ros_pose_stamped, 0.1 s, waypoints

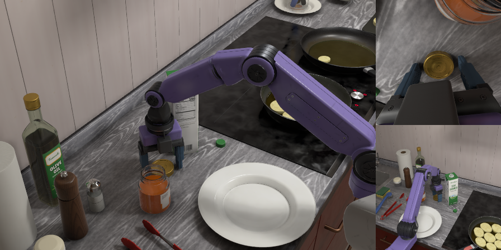R 610 80 926, 0 0 -100, 61 79 0, 78. Camera 12 833 1783, 45 -66 -60, -83 -56 -1
pose: {position: {x: 0.6102, y: 0.0797, z: 0.9256}, orientation: {x: -0.321, y: -0.947, z: 0.001, w: 0.001}}
gripper: {position: 0.0780}

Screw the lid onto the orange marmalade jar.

pose: {position: {x: 0.6101, y: 0.0796, z: 0.9254}, orientation: {x: -0.321, y: -0.947, z: 0.001, w: 0.001}}
gripper: {position: 0.0380}
